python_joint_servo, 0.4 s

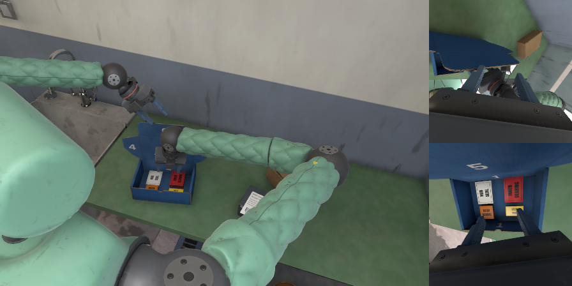R joints 79 30 -101 112 66 -67 68, 665 40 138, 14 20 -97, 34 -93 -14, 66. L joints 94 52 -102 114 104 -44 65, 731 98 336, 13 -62 -77, 15 -76 64, 65. Torso joints 865. Base. Camera -113 -320 1111, 70 16 -70, 27 -96 4
right.servo_j([1.374, 0.521, -1.764, 1.949, 1.159, -1.161, 1.179])
right.gripper.move(0.066)
left.servo_j([1.644, 0.907, -1.773, 1.985, 1.820, -0.765, 1.138])
left.gripper.move(0.065)
torso.move(0.865)
base.move(0.000, 0.000, 0.000)

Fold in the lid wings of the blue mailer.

right.servo_j([1.356, 0.704, -1.711, 1.916, 1.353, -0.969, 0.739])
left.servo_j([1.628, 0.923, -1.793, 2.045, 1.760, -0.730, 1.192])
left.gripper.move(0.066)
torso.move(0.864)
base.move(0.000, 0.000, -0.001)
